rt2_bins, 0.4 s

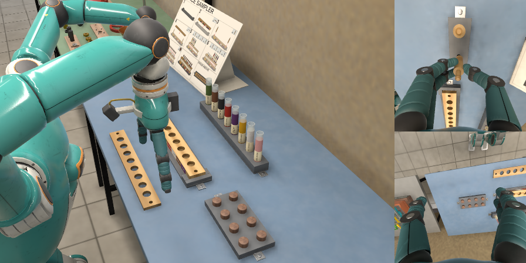R 328 -293 344, 0 0 -100, 0 100 0, 126, tips 0 -75 146, 12 74 147, -12 74 147. L 472 492 83, 0 -1 -100, 100 9 0, 7, tips 0 12 145, 12 -12 146, -12 -12 146. Base. Camera 218 -917 856, 24 78 -58, 95 -30 -1

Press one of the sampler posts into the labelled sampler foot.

0 128 128 128 128 128 128 0 128 128 128 128 128 128 128 128 128 123 78 148 128 128 128 255 128 126 126 128 130 127 128 131 127 128 128 128
